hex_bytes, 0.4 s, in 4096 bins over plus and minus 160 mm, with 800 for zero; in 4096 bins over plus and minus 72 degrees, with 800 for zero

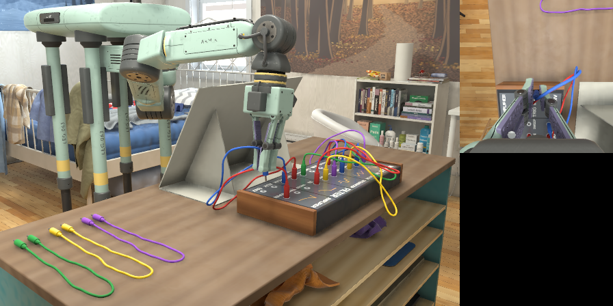R 64 235 866, -8 99 -12, -75 2 66, 10. Base. Camera 368, 0 24 97, 100 0 0

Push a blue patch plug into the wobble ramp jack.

5F78153D18567777B9FCC800800800
